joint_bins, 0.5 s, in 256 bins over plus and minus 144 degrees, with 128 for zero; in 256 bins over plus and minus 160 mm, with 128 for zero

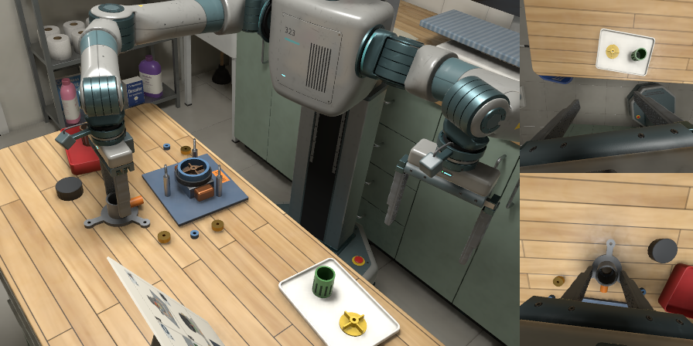R joints 95 15 -92 70 -85 91 -108, 717 -66 41, 0 0 -100, -30 -95 0, 64. L joints 112 75 -90 102 101 -110 29, 500 519 167, 0 0 -100, 0 -100 0, 128. Torso joints 618. Camera 1188 658 777, -63 -47 -62, -63 78 5

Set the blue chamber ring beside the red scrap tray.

133 130 130 141 133 131 140 184 128 128 128 128 128 128 128 255 127
